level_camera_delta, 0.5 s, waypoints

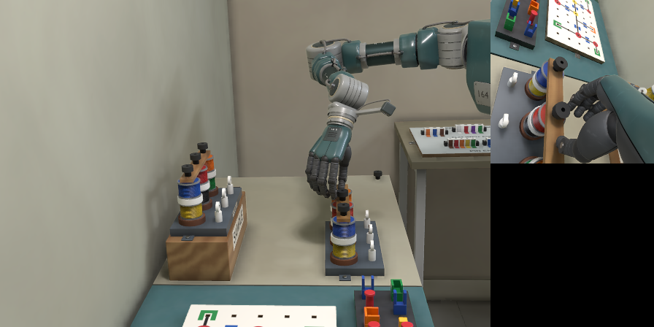R 174 480 1318, -1 100 0, -53 0 -85, 37, tips 15 22 125, 21 74 126, 4 72 125, -12 73 122, -28 75 109. Base. Camera 620, -2 30 95, 100 6 0

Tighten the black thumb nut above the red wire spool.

R514499472500488500498t500501500i499498499m499499500r500500500l500500500 B500500500
